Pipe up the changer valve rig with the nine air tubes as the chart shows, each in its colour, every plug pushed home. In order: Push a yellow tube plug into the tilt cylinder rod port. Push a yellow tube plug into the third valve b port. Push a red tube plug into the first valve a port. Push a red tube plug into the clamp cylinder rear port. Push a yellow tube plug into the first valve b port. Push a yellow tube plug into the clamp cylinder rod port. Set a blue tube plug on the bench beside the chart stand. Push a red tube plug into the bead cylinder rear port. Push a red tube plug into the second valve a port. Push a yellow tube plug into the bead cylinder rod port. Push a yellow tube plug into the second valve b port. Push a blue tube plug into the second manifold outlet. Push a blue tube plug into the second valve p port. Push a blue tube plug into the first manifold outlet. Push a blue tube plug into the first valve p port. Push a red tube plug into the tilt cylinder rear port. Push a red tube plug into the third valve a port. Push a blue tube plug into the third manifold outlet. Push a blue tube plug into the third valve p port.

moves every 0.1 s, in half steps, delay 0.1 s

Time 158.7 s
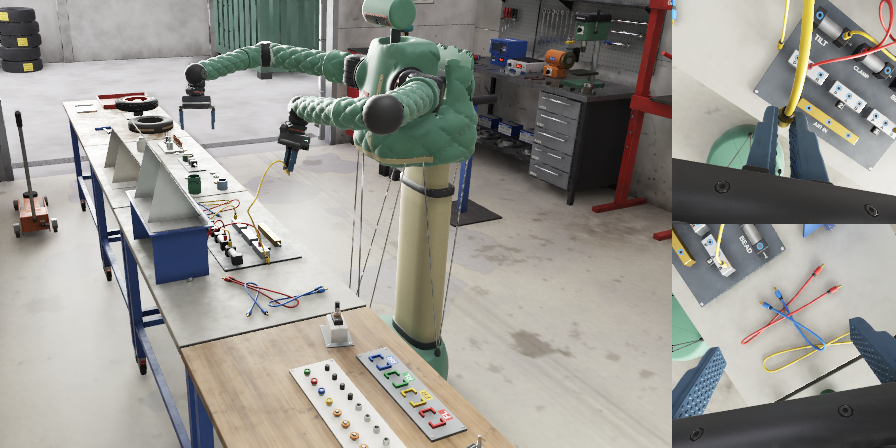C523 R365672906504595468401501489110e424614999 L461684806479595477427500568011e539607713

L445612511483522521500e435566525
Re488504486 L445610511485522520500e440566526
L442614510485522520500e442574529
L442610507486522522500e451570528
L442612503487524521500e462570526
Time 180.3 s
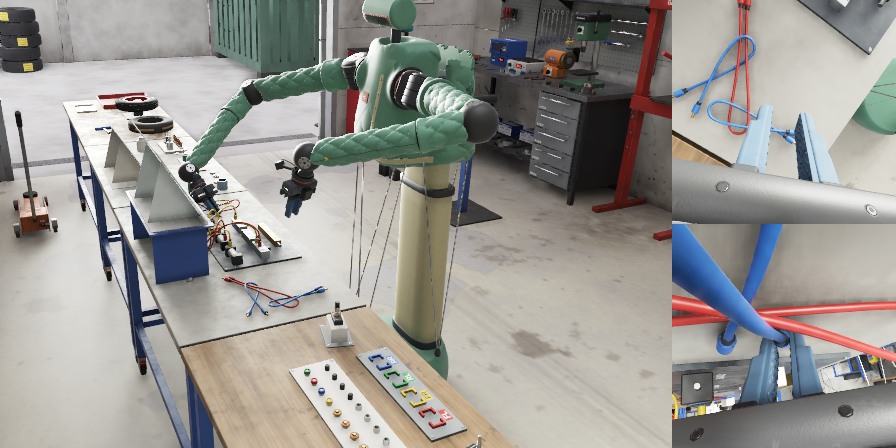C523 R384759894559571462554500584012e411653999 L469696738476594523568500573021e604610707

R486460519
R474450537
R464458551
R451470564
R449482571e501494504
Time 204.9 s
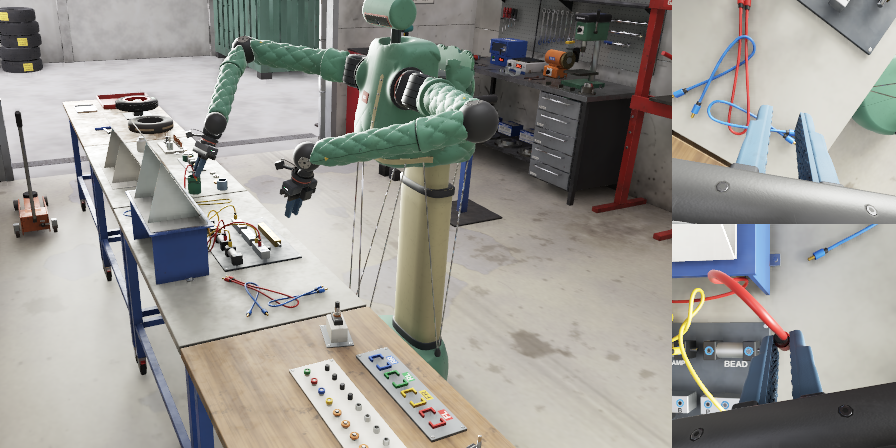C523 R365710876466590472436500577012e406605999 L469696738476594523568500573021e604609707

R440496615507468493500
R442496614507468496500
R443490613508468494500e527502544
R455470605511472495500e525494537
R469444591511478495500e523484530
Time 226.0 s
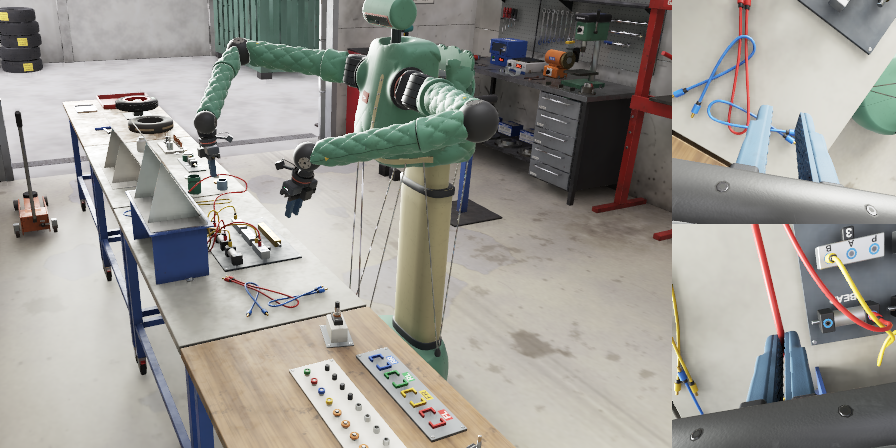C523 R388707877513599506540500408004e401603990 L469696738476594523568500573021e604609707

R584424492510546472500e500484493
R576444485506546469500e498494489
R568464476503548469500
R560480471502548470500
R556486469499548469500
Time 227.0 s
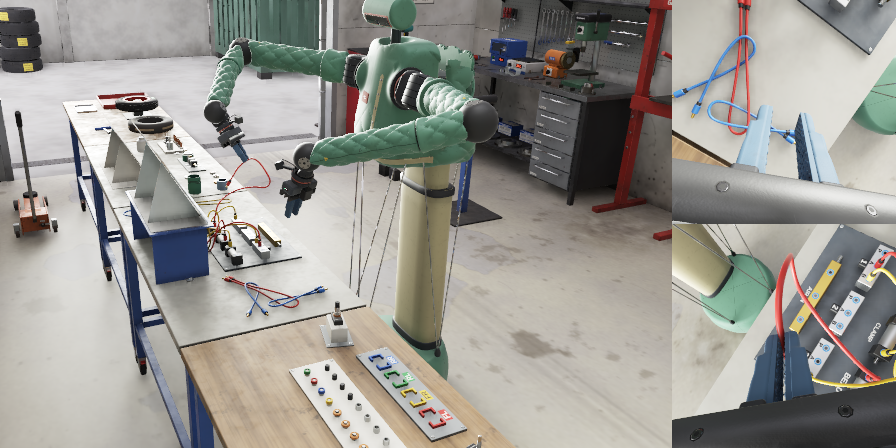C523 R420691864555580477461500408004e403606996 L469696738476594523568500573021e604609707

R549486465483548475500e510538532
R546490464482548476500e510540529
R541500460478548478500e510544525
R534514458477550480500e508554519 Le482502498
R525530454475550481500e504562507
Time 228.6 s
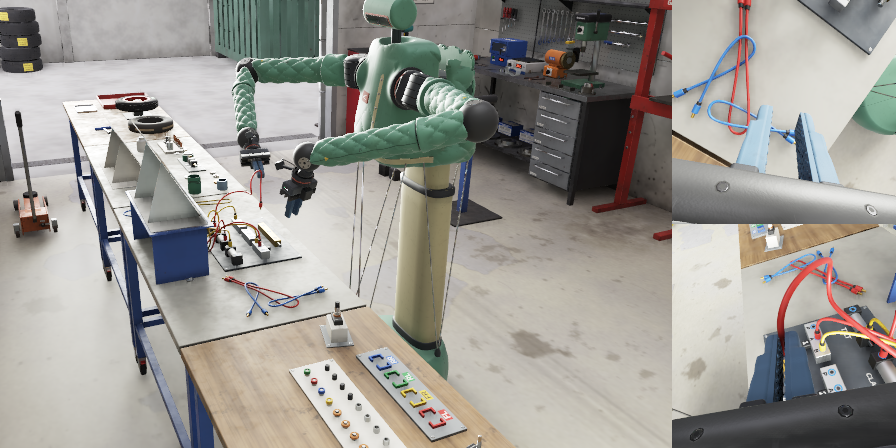C523 R435699842532542415406500465004e408629999 L469696738476594523568500573021e603609707

L493506536506494501504
L486516572509486503500e462514494
L478524607512478504500e449518493
L473528624516474506500e440514492
L470530634517474508500e430508492
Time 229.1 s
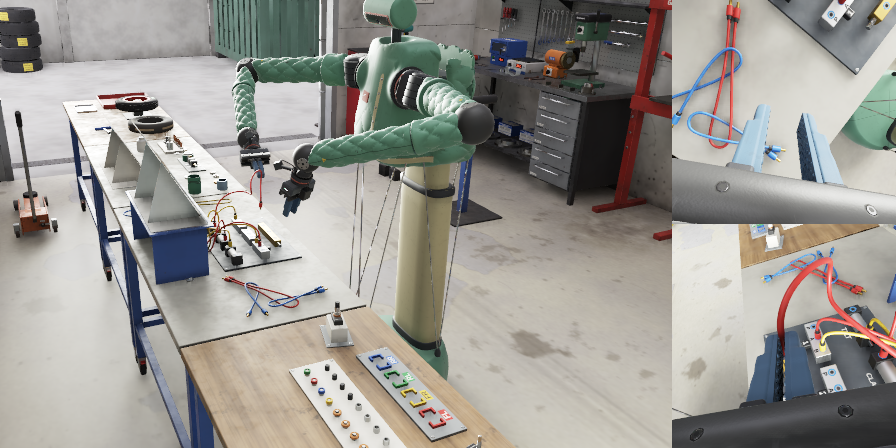C523 R435699842532542415406500465004e408630999 L465700754471592526559496580025e596611706

L470530634518474509500e423510494
L470532631517474510500e417518495
L470532631515472512500e407522498
L470530634516472513500
L470530634514474514500
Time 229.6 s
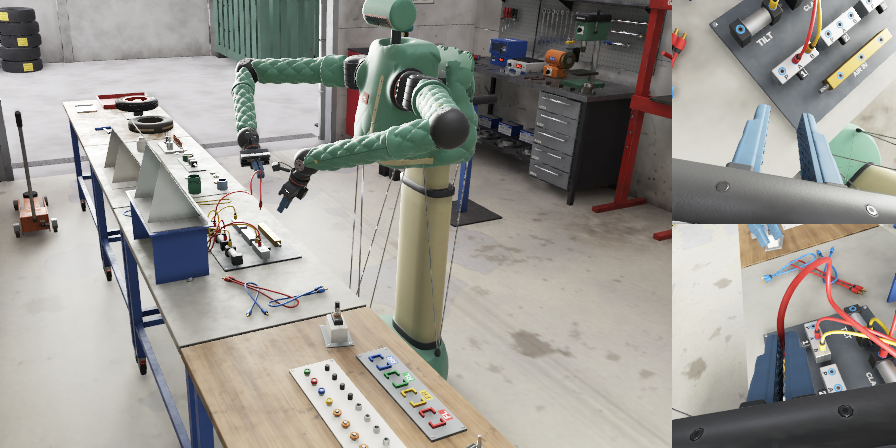C523 R435699843532542415406500465004e407629999 L457709787457585530539488591025e577616705

L471532628513476515500
L471530628513476515500
L472530623510476515500e406608525
L471530621508476516500e402618537
L471528618508476516500e408624545
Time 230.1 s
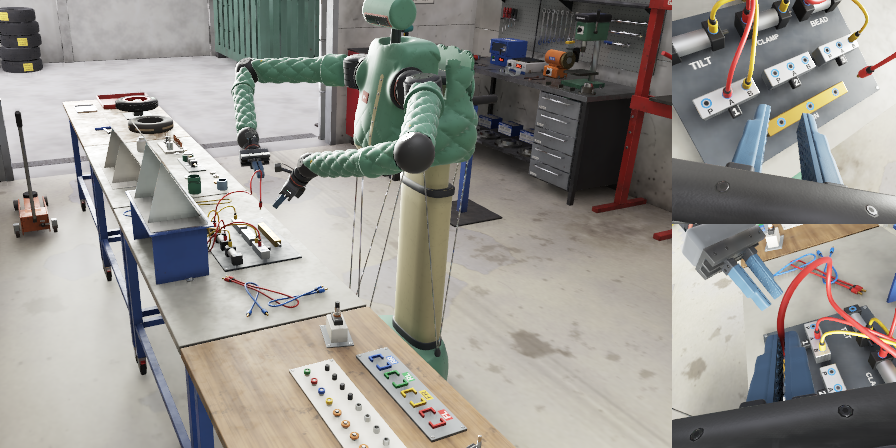C523 R435699843532542415406500465004e407629999 L449717819441575528521481596025e554641710

L473528617508476516500e413632556
L474526612507478517500e415626564
L475526603504480517500e422618570
L479522587502484513500e435598565
L483518572502486511500e446578560
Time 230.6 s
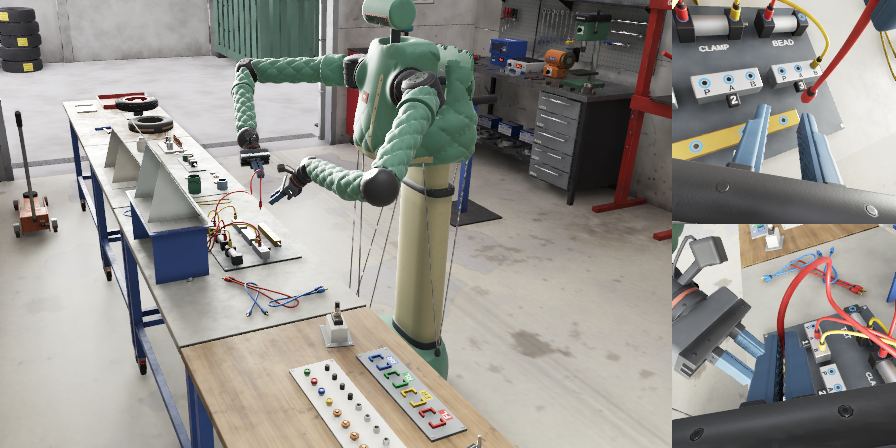C523 R435699843532542415406500465004e407629999 L442725847427565519505477597025e534672726

L491508544501490509500
L500502517501496504500
L503498501
hold
hold
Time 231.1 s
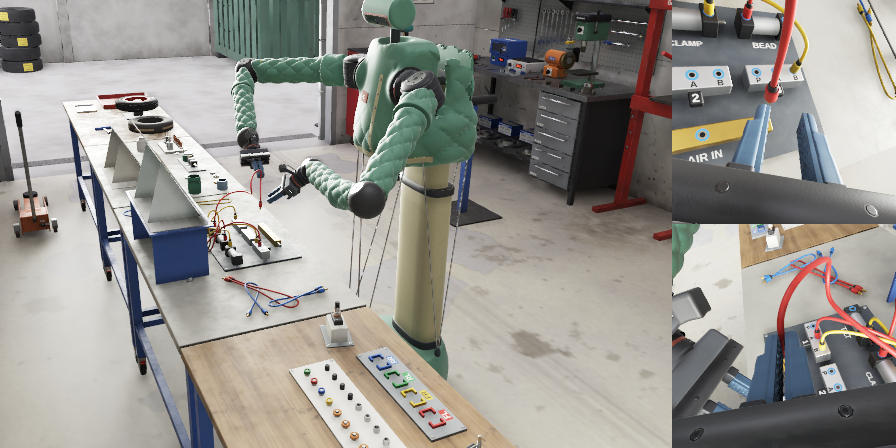C523 R435699843532542415406500465004e407629999 L440727855423562516501477597025e530678731

hold
L504498499
L505498497
hold
L503498498
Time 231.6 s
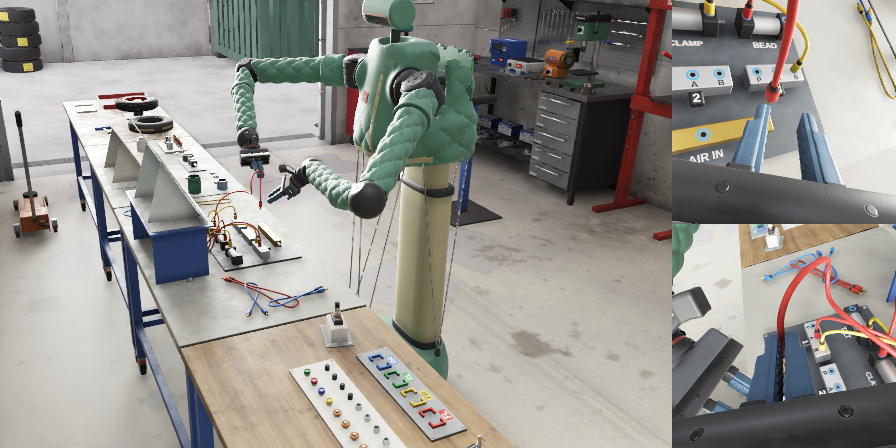C523 R435699843532542415406500465004e407629999 L440727855423562516501477597025e531678731

hold
hold
L498512526501490497500
L491528552501480494500e445554561
L481544573500476493500e428572587
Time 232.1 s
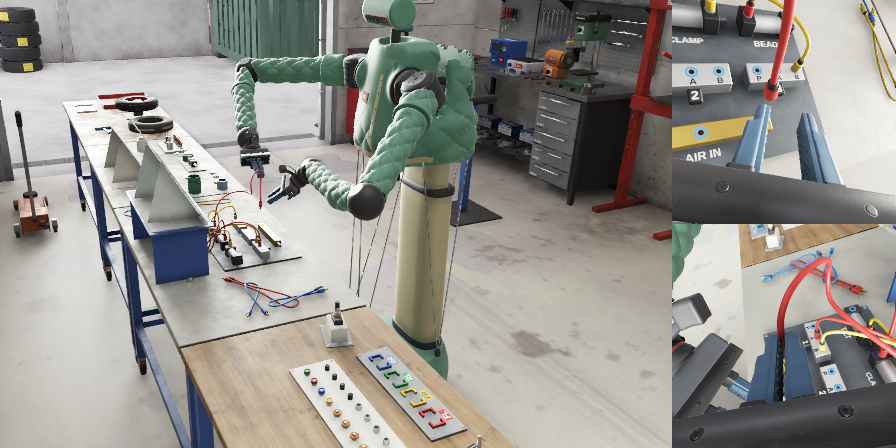C523 R435699843532542415406500465004e407629999 L440729858423563513497476597025e529680733

L469550569500476493500e433568591
L454556550501482494500e449554578
L441556527501488497500e460532556
L440550507e471516536
L448540501e478508525
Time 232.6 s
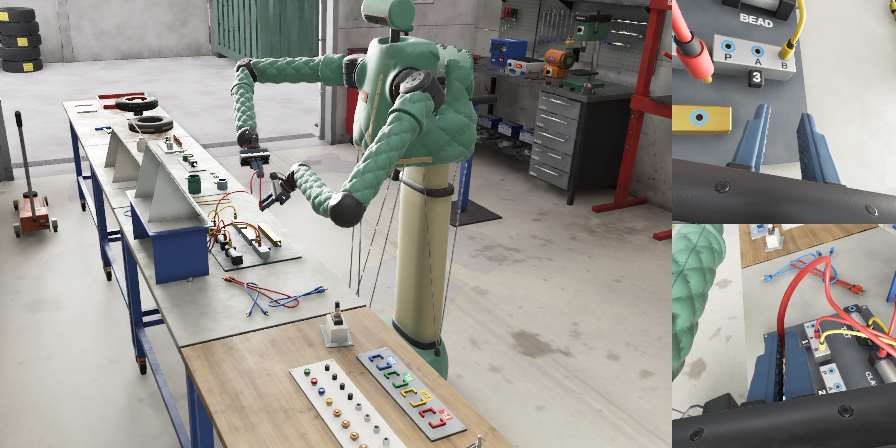C523 R434699843532542415406500465004e407629999 L428743870425566501480477595025e515695752

L470522498
hold
hold
hold
hold
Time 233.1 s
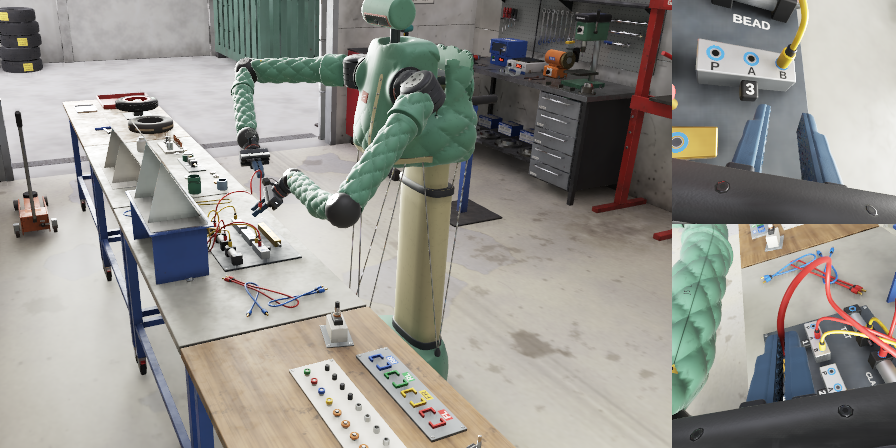C523 R435699843532542415406500465004e407629999 L422747871425566501480477595025e513696755

hold
L489510498500500500497
L476522500500502500500
L468528500
L468524500498502501500e481498515
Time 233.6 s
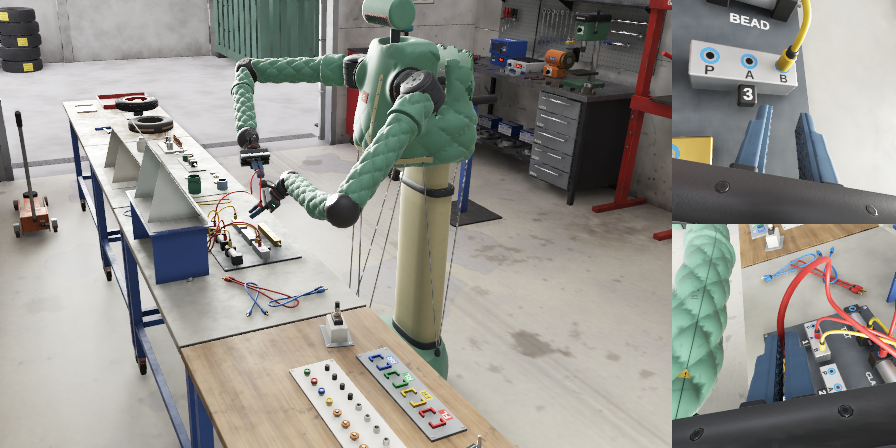C523 R435699843532542415406500465004e407629999 L418751871425567501481477595022e512697757

L476520500
L483514500500500500500
L493508500
hold
hold
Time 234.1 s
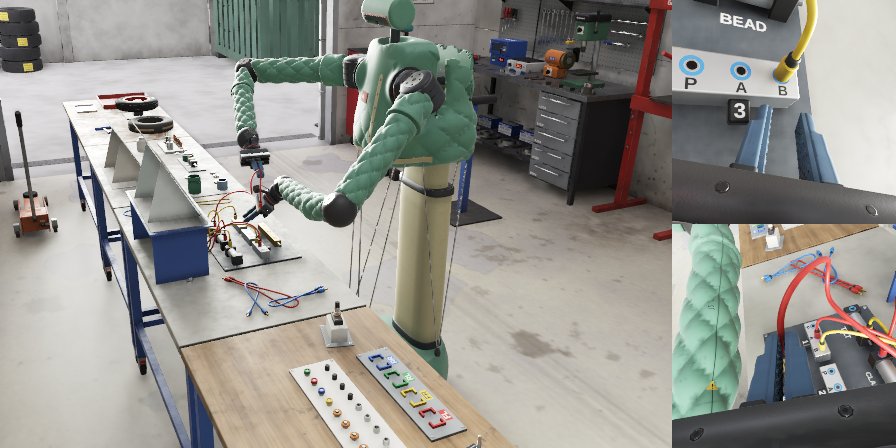C523 R435699843532542415406500465004e407629999 L413755871425567501481477596022e510697759

L503496501500500500477
hold
hold
hold
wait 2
L503498498500500500530
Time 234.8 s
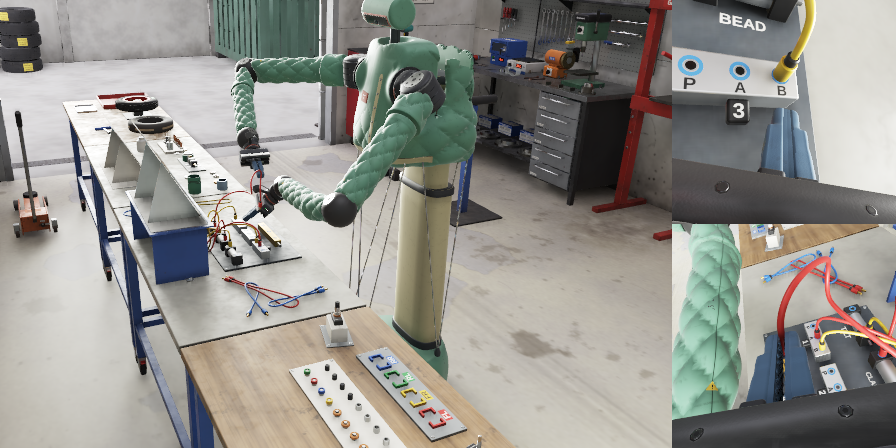C523 R435699843532542415406500465004e407629999 L413755871425567501481477596000e510697759

hold
hold
L503496501
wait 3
L504494499
L507486500
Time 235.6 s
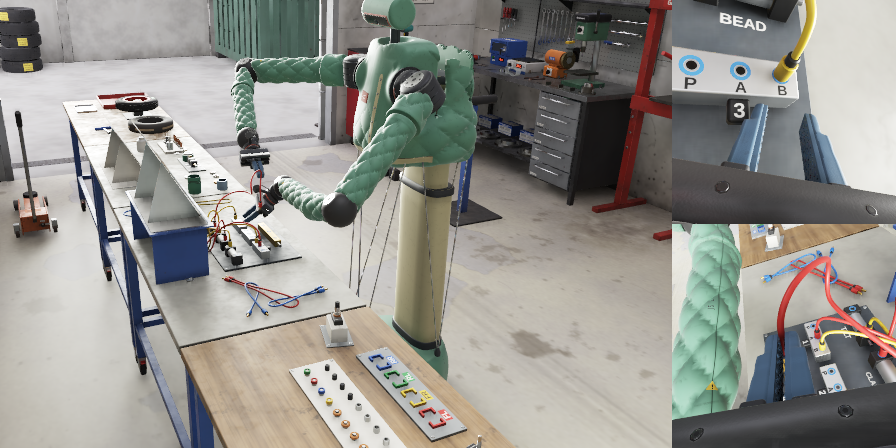C523 R435699843532542415406500465004e407629999 L413755871426567501481477596030e510697759

L513478498
L525468498e501488490
L538460499e504486485
L545456499e508488483
L548462499e510492483
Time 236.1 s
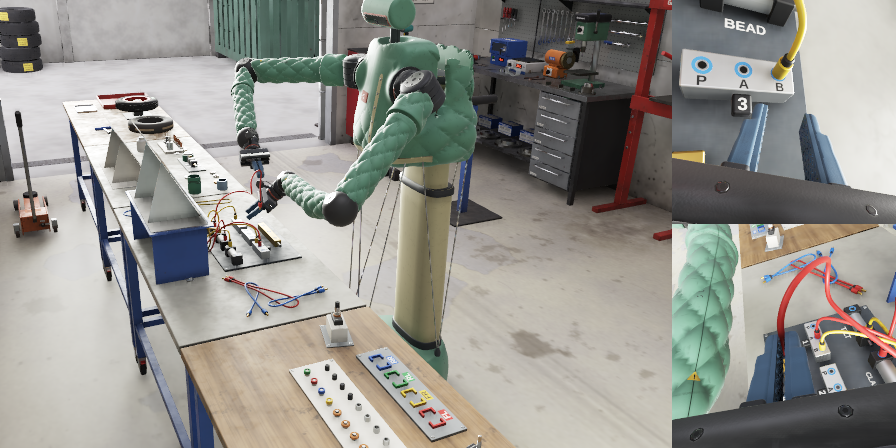C523 R435699843532542415406500465004e407629999 L419748871426567501481477596030e512695756

L536472500e507496488
L519486499e501498494
hold
hold
hold
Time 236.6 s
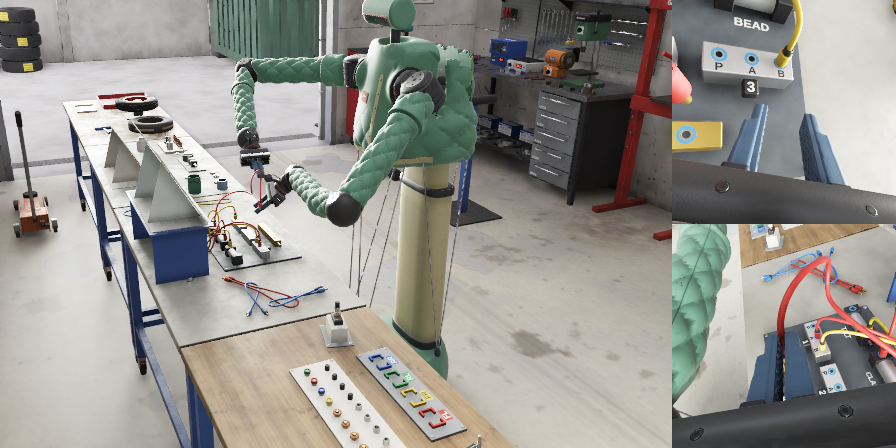C523 R435699843532542415406500465004e407629999 L425744870426567501481477596030e513695754

L495502496498514504493
L488508496498528508500
L481514493499538510500e504458463
L477518494499546510500e499450462
L476518492498548511500e497448463
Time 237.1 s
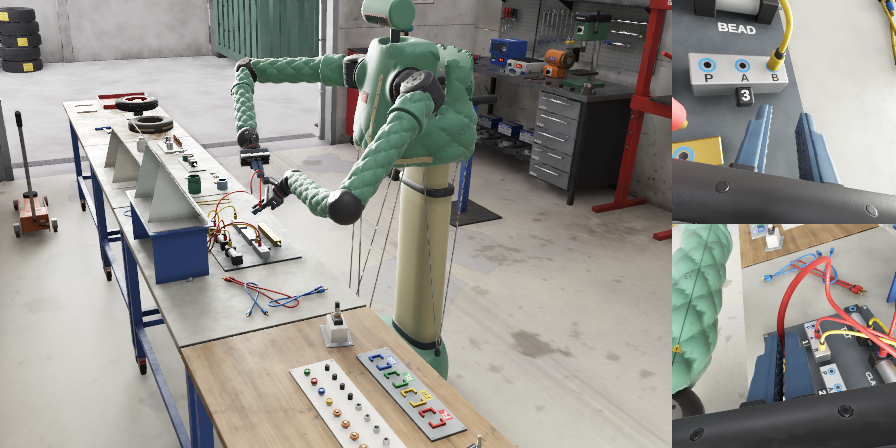C523 R435699843532542415406500465004e407629999 L421746870424563516501478597023e514688747

L478518496499546510500e495454472
L478516500501534509500e488466486
L479518505502522506500
L482516510499512503500
L485512510500504500477
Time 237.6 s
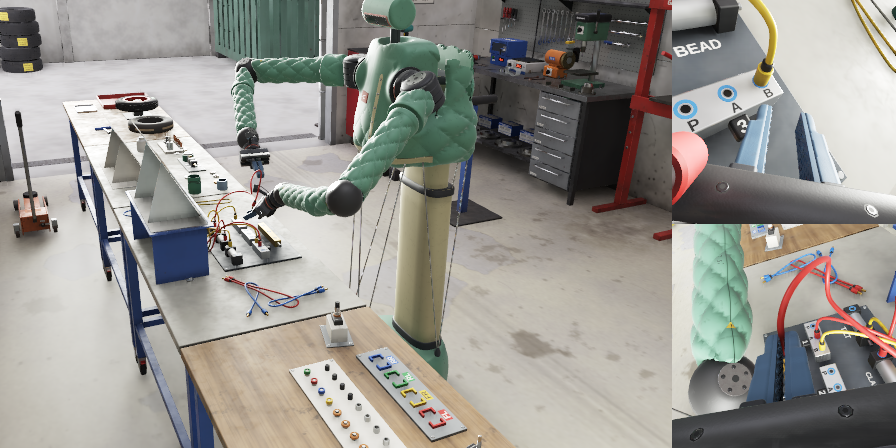C523 R435699843532542415406500465004e407629999 L415751870427558537531479593023e513682744

L492506506
hold
hold
hold
hold
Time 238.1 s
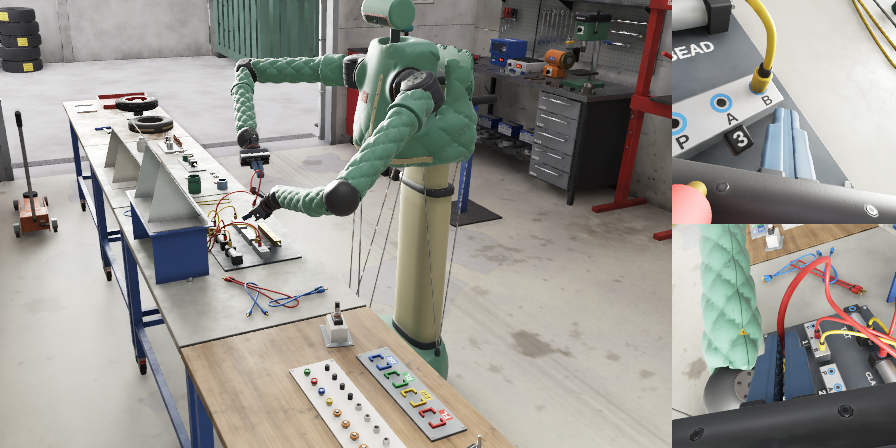C523 R435699843532542415406500465004e407629999 L413753871428558539533479592000e511682745

hold
L503496501500500500530
hold
hold
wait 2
L497500485
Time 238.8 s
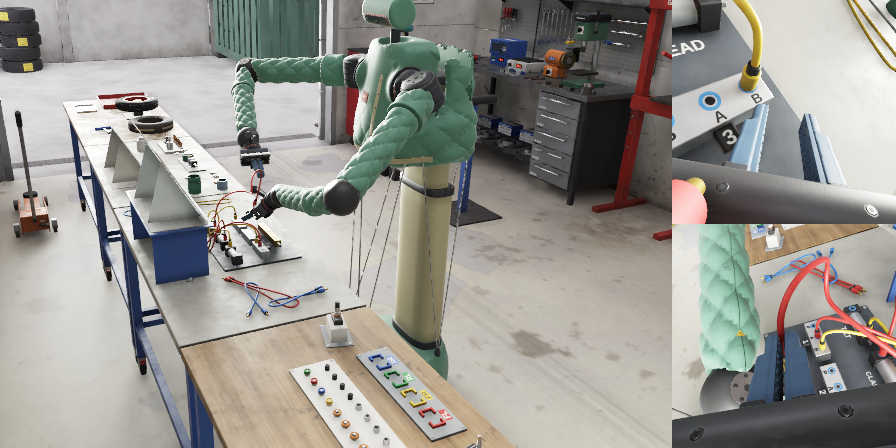C523 R435699844532542415406500465004e407629999 L414753873428557540534479592029e511682746

L499496484498498501500
L505488482
L513476479
L529466478
L542460479e517474472
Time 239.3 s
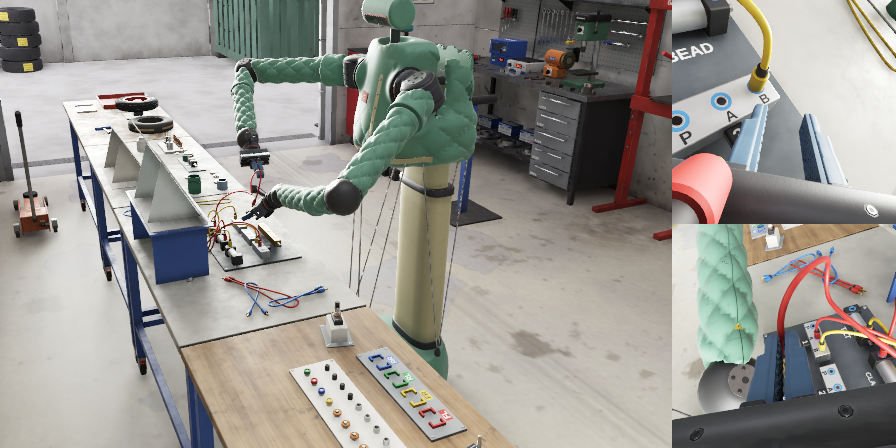C523 R434699843532542415406500465004e407629999 L415751870428557539534479592030e513681743

L546462479e522474471
L542470479e521478474
L527484487
hold
hold
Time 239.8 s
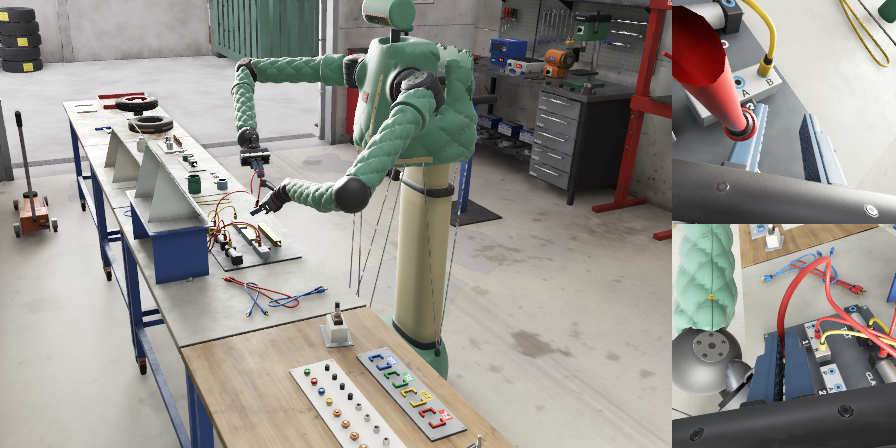C523 R435699843532542415406500465004e407629999 L424743865428557539533480592030e519676736

hold
hold
L504496499
L509492496
L520484491
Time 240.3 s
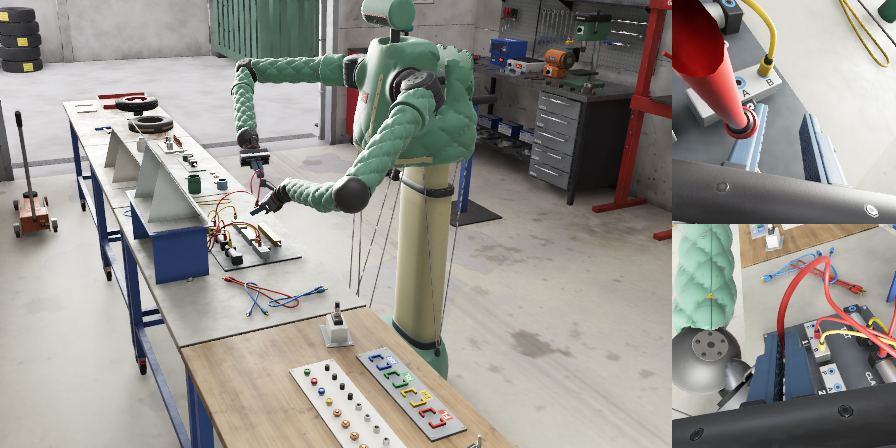C523 R435699843532542415406500465004e407629999 L424743865428557539533480592030e519676736

L530474484
L542466477
L546462469
L551462461e542466462
L550462459e542460462
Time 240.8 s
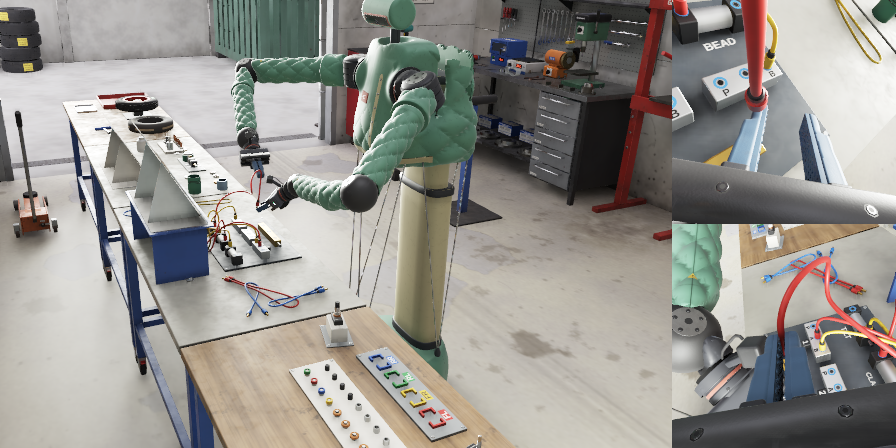C523 R435699843532542415406500465004e407629999 L431737860428558539533480592030e526672731

L543468464e538466467
L533478473e530478477
L519490485e514486488
Le501492497
hold
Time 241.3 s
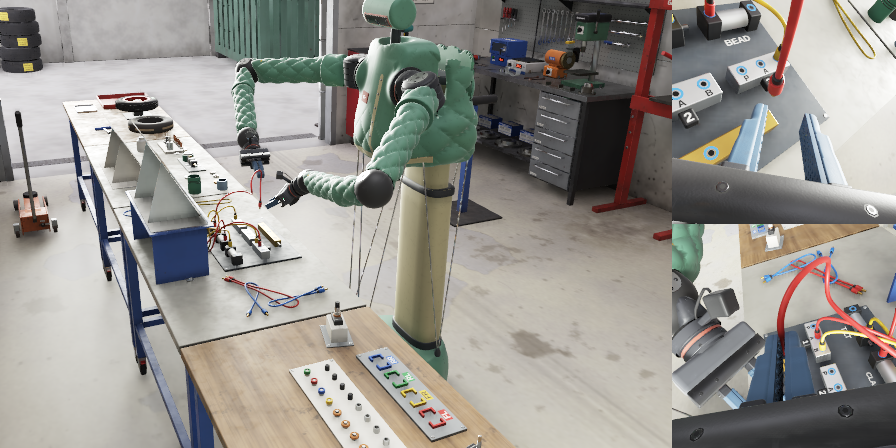C523 R435699843532542415406500465004e407629999 L440731853428557539533480592030e535666723

hold
L503496501
L492498510501494497496
L475502527499484496500
L455512545500472493500e428552558
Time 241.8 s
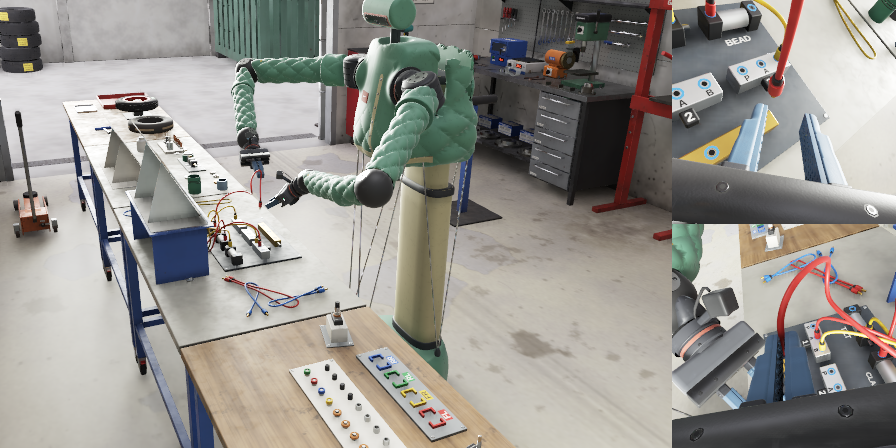C523 R435699843532542415406500465004e407629999 L440731853428558538532479592030e534666724

L444524557501462490500e414572580
L443538558501456490500e416580593
L449550553501456490500e429584596
L461554543502462492500e450576587
L476550528503470493500e470560566
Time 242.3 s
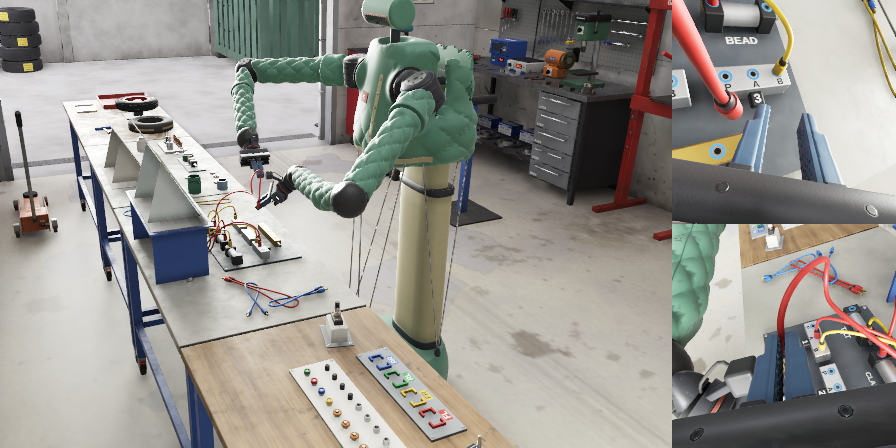C523 R434699843532542415406500465004e407629999 L426739866425564514500478597026e515684744

L487534516502482496500e481538544
L496518505502492499500e492516520
hold
hold
L503498501
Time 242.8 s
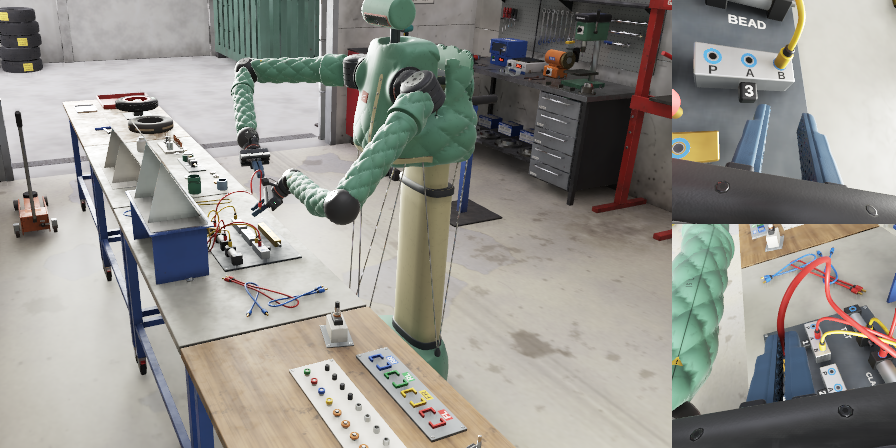C523 R435699843532542415406500465004e407629999 L422747870425566505485476596026e512693753

hold
L501498502500500500497
L491506501500496500500
L478518500500494500500
L471526500501492502500
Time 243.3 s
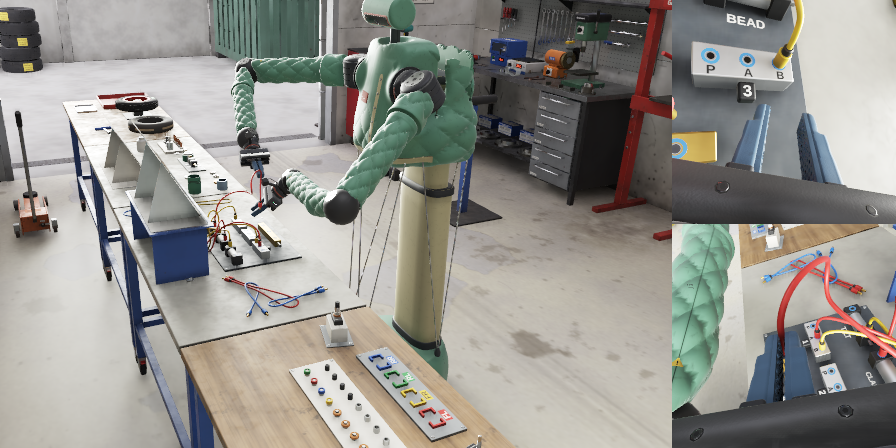C523 R435699843532542415406500465004e407629999 L421748871425567504484476596023e511693754

L469528501501494502500
L474522501e485506517
L480516499e485498513
L490508499
L497502499
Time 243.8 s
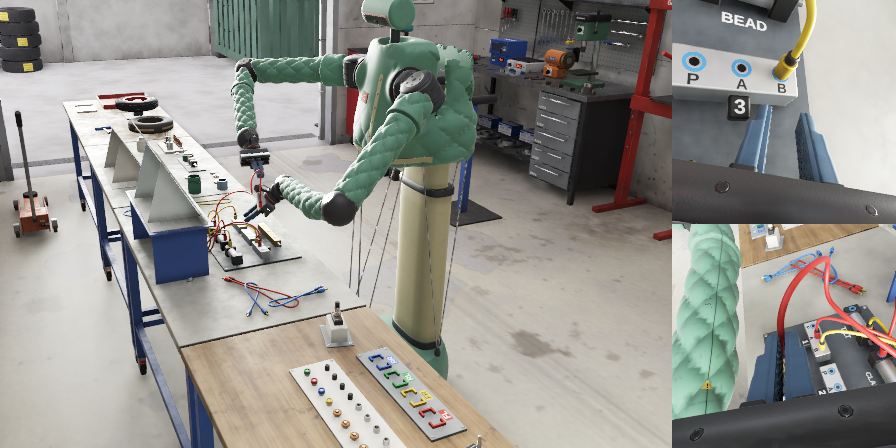C523 R435699843532542415406500465004e407629999 L414755871425566501480476595023e509696759

hold
L503496501500500500477
hold
hold
hold
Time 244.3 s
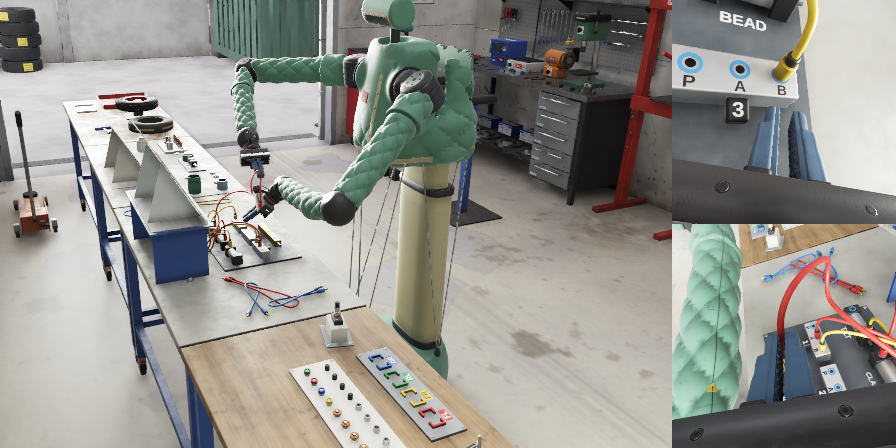C523 R435699843532542415406500465004e407629999 L413755871425566501480476595000e509696759

hold
hold
L503496498500500500530
hold
hold
hold
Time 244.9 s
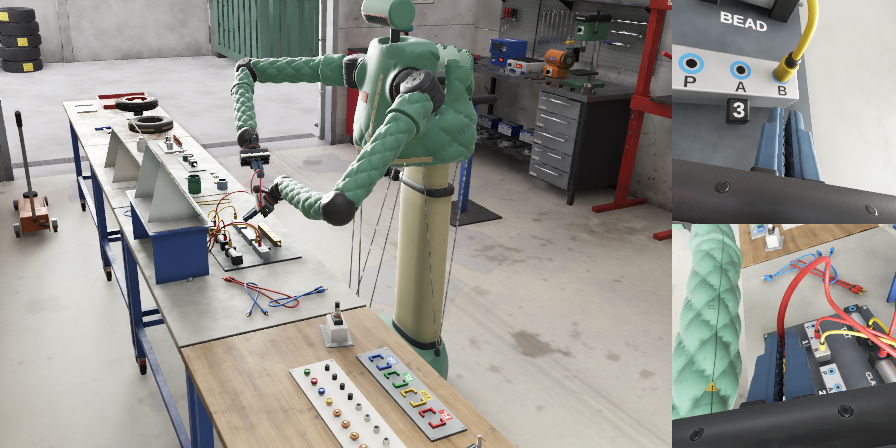C523 R435699843532542415406500465004e407629999 L413755871425566501480476595015e509696759

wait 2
L503496501
L503494501
L506488501
L512480499
L522470497
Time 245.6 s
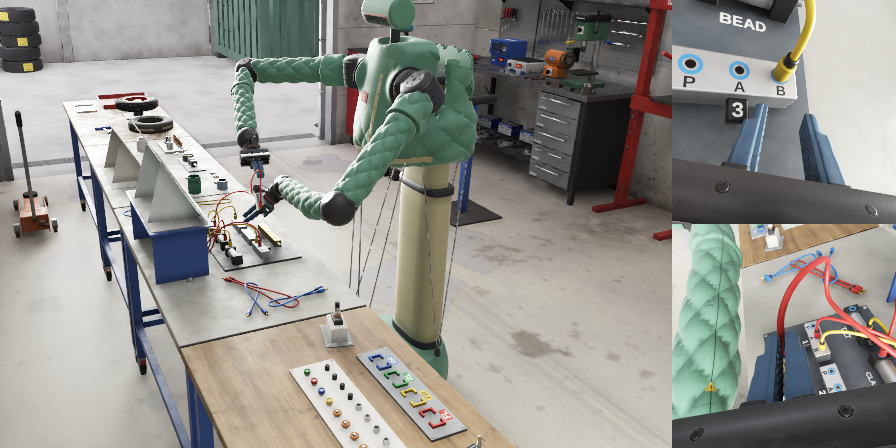C523 R435699843532542415406500465004e407629999 L414754871425566501480476595030e509696758

L537460497e504490485
L545456499e508488483
L547462498e509490484
L538470499e508494487
L523484499e502498496
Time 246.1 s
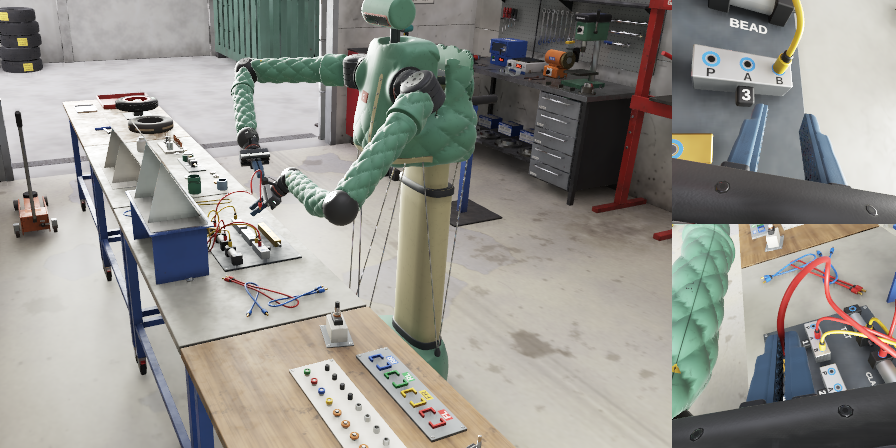C523 R435699843532542415406500465004e407629999 L422746871425566501480476595030e511694755

Le497498499
hold
hold
hold
L496498498499514506500
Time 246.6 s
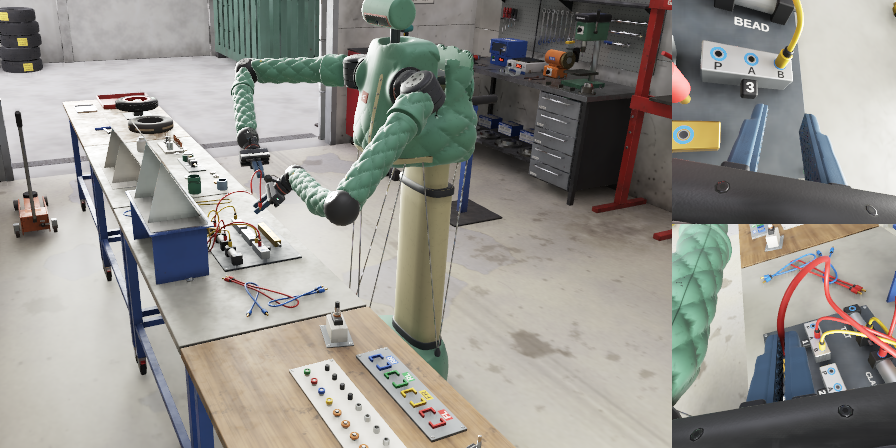C523 R434699843532542415406500465004e407629999 L424744871425566501480476595030e512694754

L488500496498528508500
L482502491497538509500e503452462
L479504490498544511500e499442460
L476504490498546511500
L478506493499546510500
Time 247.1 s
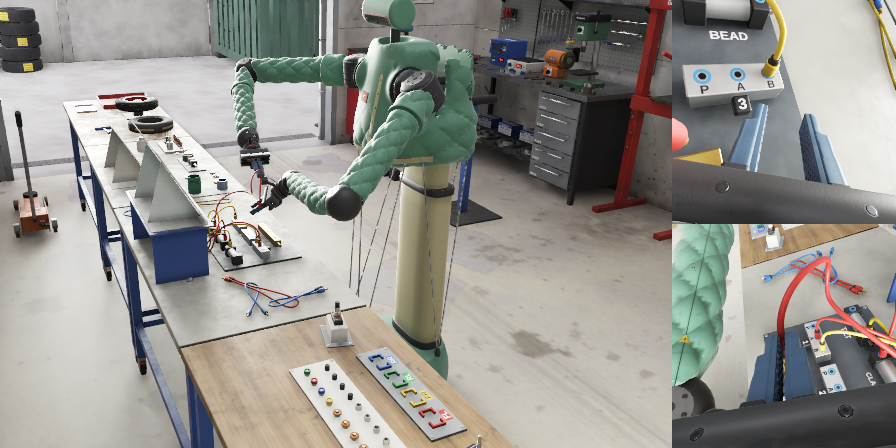C523 R435699843532542415406500465004e407629999 L420745869423562518505477597030e513686747

L479508497501536509500
L479510502502524506500
L481510508
L484508508500504500470
L492506506
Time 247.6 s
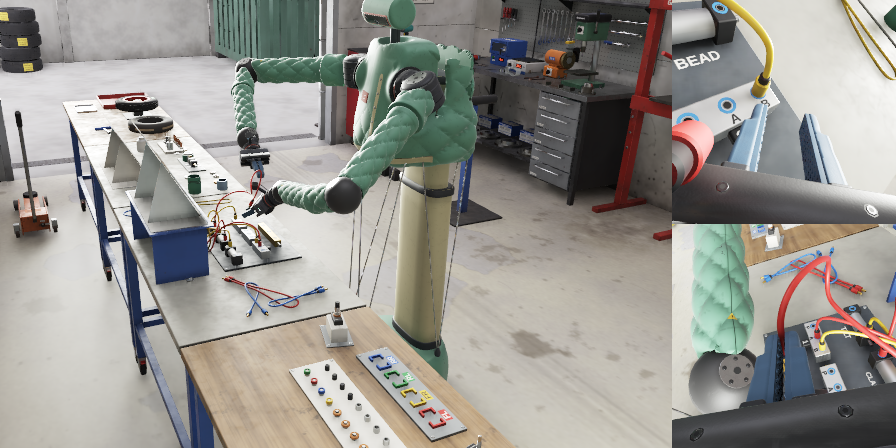C523 R435699843532542415406500465004e407629999 L414748869427557538532478592030e512679743

hold
hold
hold
hold
hold
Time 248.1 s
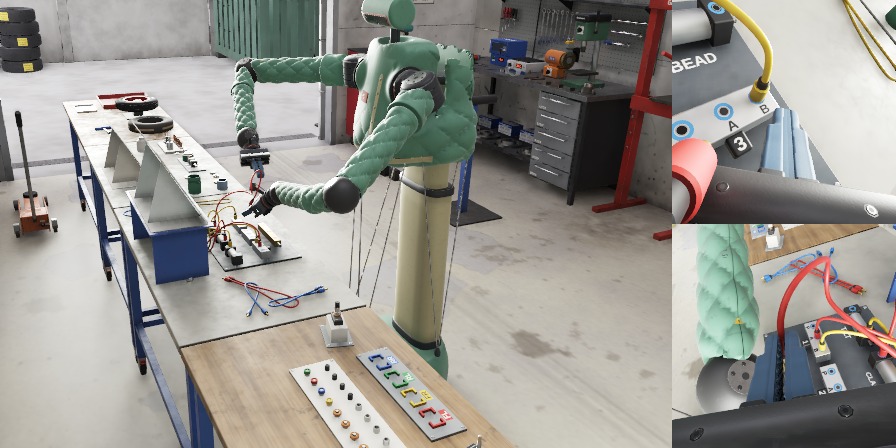C523 R435699843532542415406500465004e407629999 L413749870428557539532478592000e511679744

hold
L503498501500500500530
hold
hold
hold
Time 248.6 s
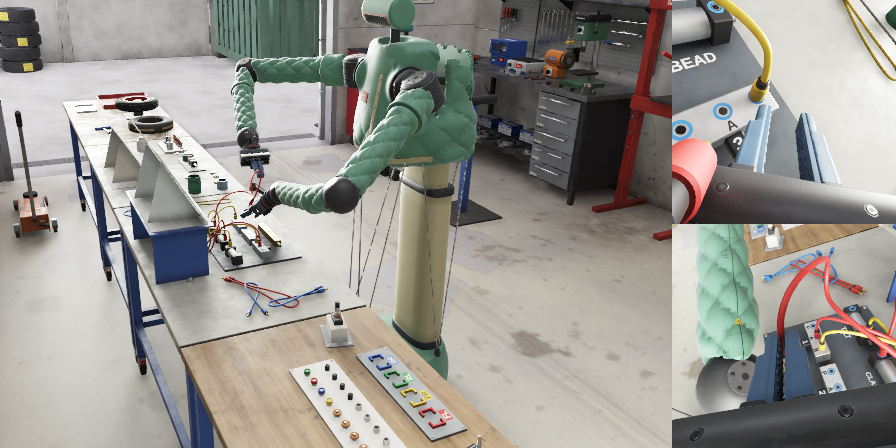C523 R435699843532542415406500465004e407629999 L413749870428557539532478592030e511679744

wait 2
L503496498
L503494498e491492501
L508486497e493488497
L513478494e497486492
L525470488e508482483
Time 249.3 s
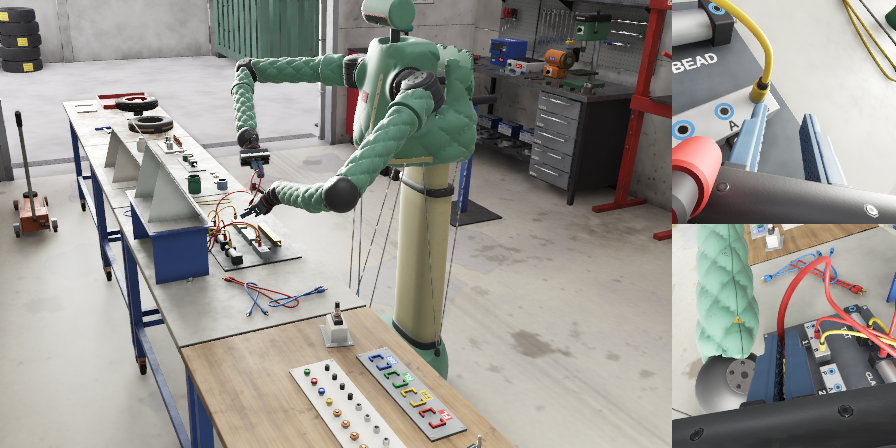C523 R435699843532542415406500465004e407629999 L414747870428557539532478592030e511677742

L538464482e517478474
L545460477e524476472
L544468475e527480472
L534478482e518484481
L519488492e506492491
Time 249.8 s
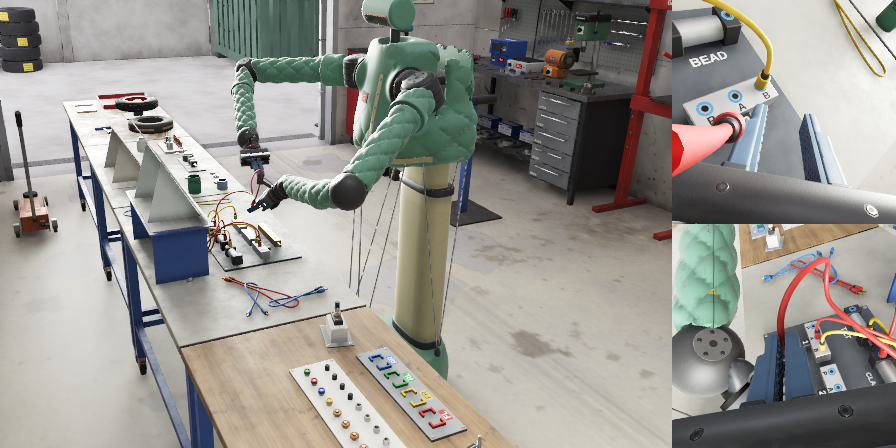C523 R435699843532542415406500465004e407629999 L422740865428557539532478592030e517673736

Le497496499
hold
hold
L503498498
hold
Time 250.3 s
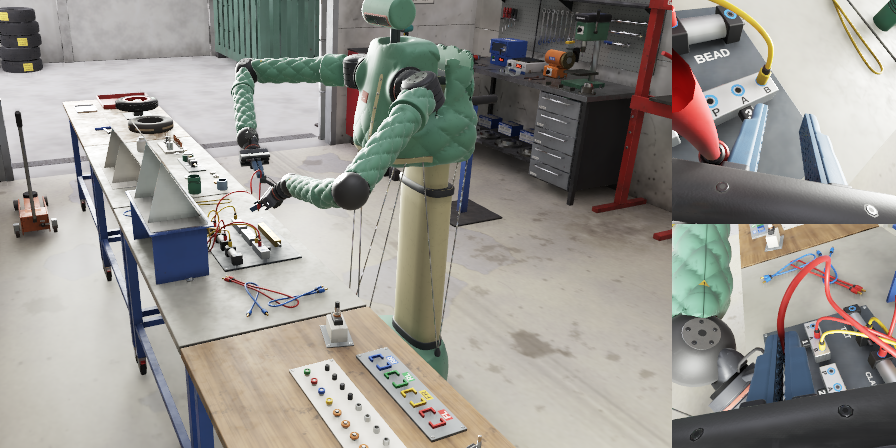C523 R434699843532542415406500465004e407629999 L424739864428557539532478592030e518673735

hold
hold
L514490493
L527482487
L540474478e527482475
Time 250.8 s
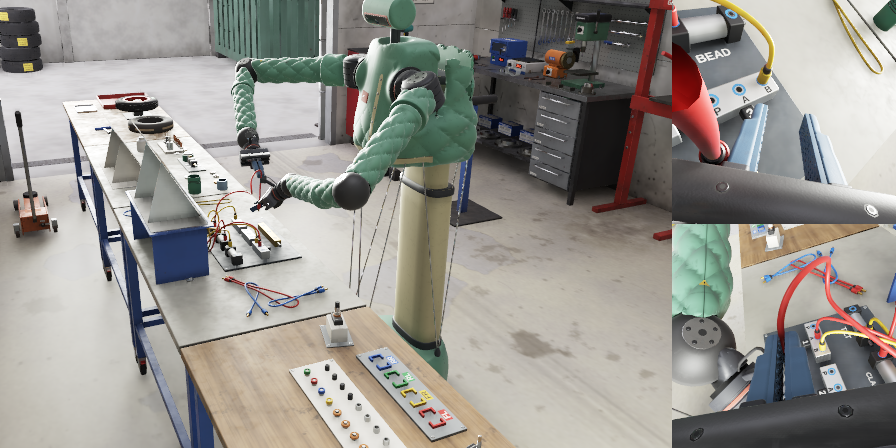C523 R435699843532542415406500465004e407629999 L424738864428557539532478592030e519672735

L548472475e531478472
L551472465e541476468
L550474464e545476467
L544480465e543478471
L538486470e538480474
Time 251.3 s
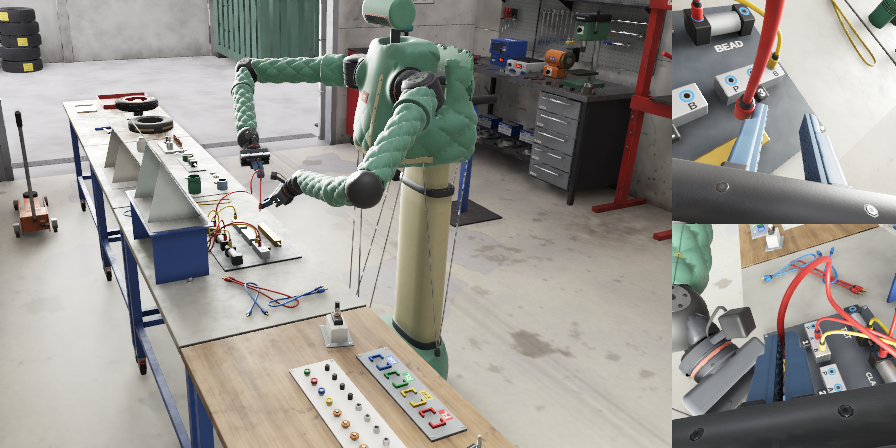C523 R435699843532542415406500465004e407629999 L436732857428557539532478592030e529668727

L522492483e520488487
L510496493e504494495
Le496496501
hold
hold
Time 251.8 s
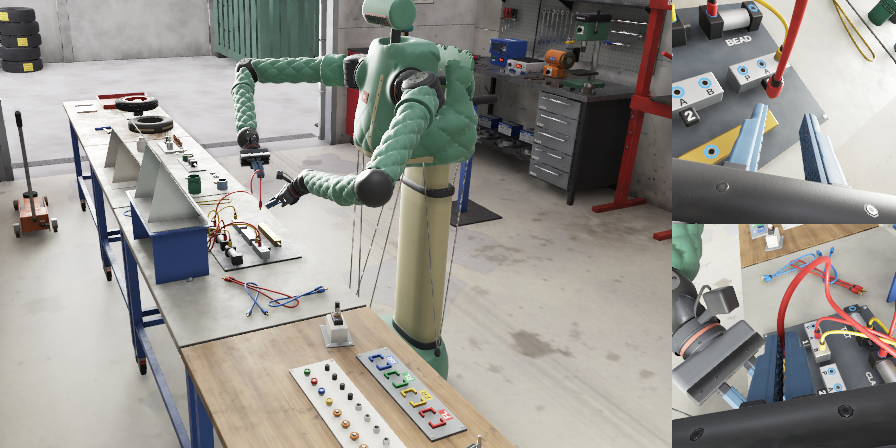C523 R435699843532542415406500465004e407629999 L440731852428557539532478592030e535665723

hold
hold
L488494496499508506493
L473490492498518511500
L464492493498518511500
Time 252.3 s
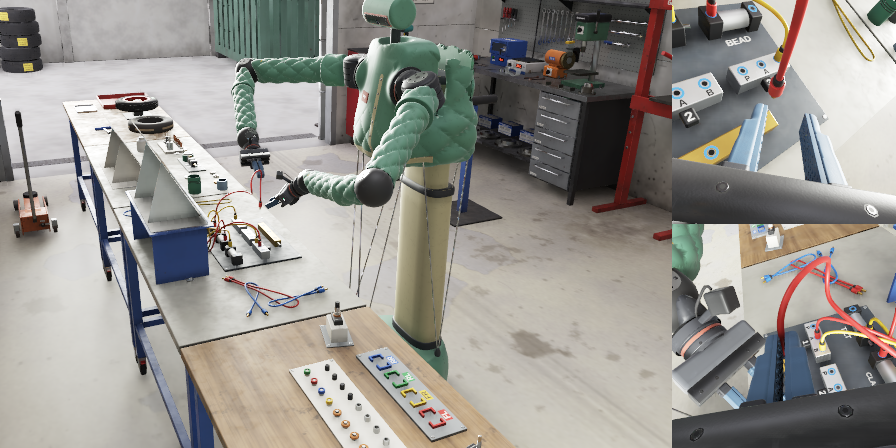C523 R435699843532542415406500465004e407629999 L439730852428556540534479592030e535665723

L467500501498514508500
L474504508
L484508508498504501500
L493504507e478496507
L499500503500500500500e484494506
